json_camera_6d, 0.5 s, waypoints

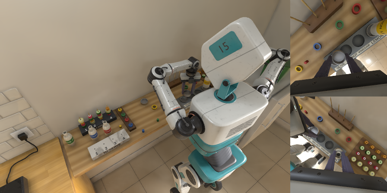R 474 -163 1231, -19 60 78, 46 -64 61, 22. L 312 -32 1231, 4 71 71, 100 -5 -1, 56. Base. Camera 921, -4 -70 -71
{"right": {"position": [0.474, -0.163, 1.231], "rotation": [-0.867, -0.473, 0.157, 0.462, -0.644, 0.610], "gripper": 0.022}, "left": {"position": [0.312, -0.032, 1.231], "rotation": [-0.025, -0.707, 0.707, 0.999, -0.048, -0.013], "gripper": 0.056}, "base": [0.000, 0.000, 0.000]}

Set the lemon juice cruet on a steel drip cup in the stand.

{"right": {"position": [0.475, -0.162, 1.233], "rotation": [-0.866, -0.474, 0.159, 0.464, -0.643, 0.608], "gripper": 0.000}, "left": {"position": [0.352, -0.029, 1.252], "rotation": [0.131, -0.707, 0.695, 0.990, 0.061, -0.124], "gripper": 0.047}, "base": [0.000, 0.000, 0.000]}
